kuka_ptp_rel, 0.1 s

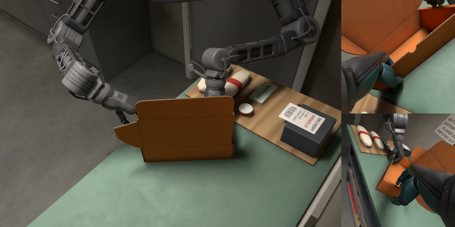R joints 30 45 -27 99 86 -78 -57, 514 -220 917, 7 8 -99, 12 99 9, 40, tips 15 19 125, 21 74 125, 3 75 128, -12 74 121. L joints 38 26 -66 109 17 -81 58, 481 16 837, -4 0 -100, -98 18 4, 0, tips 16 -37 124, 21 -49 125, 5 -48 123, -13 -47 122. Torso joints 355. Base. Camera 1120 -81 1608, -67 -3 -74, 5 100 -8

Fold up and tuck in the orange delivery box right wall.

R: PTP_REL {A1 -1.67, A2 0.86, A3 1.63, A4 1.10, A5 0.58, A6 1.76, A7 1.31}
R: GRIP(41.2)
R: SET_middle({middle_x 0.8, middle_y -0.7, middle_z -1.8})
